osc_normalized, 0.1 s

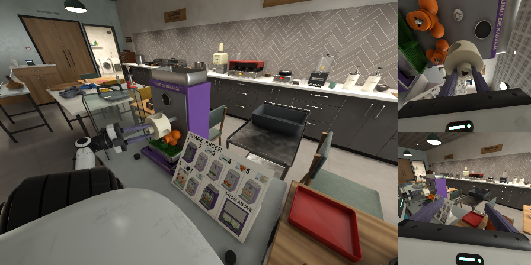R 334 -289 503, 58 81 -11, 79 -59 -15, 128. L 260 696 284, 99 -11 1, -1 2 100, 43. Base. Head 55 31. Camera 122 74 629, 49 70 -52, 82 -58 0

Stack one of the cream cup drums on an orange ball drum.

[0.000, 0.000, 0.000, 0.000, 0.000, 0.000, -1.00, 0.079, 0.021, 0.001, 0.000, 0.000, 0.000, 0.52, 0.000, 0.000, 0.000, 0.000, 0.000]
